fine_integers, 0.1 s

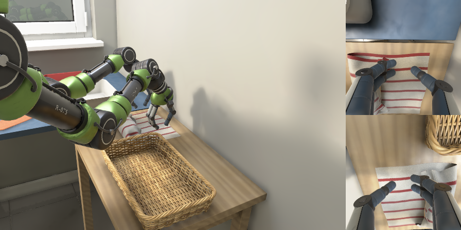R 685 84 863, 0 0 -100, -99 17 0, 30, tips 0 -24 145, 12 23 146, -12 23 146. L 735 301 858, -1 0 -100, 96 -27 -1, 30, tips 0 24 145, 12 -23 147, -12 -23 146. Base. Camera 42 -697 1389, 60 67 -43, 76 -65 5
68456,8407,86296,20233,-23983,-19,3046,0,-2441,14514,1152,2309,14641,-1152,2320,14638,73473,30117,85779,-24994,-18918,94,3026,0,2414,14526,1151,-2297,14655,-1152,-2347,14650,0,0,0

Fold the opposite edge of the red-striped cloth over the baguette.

72905,7197,85773,21549,-22785,-19,3066,0,-2431,14517,1151,2364,14652,-1151,2312,14631,77873,28705,85530,-26024,-17469,113,3061,0,2419,14509,1151,-2284,14661,-1151,-2402,14663,2,-3,0
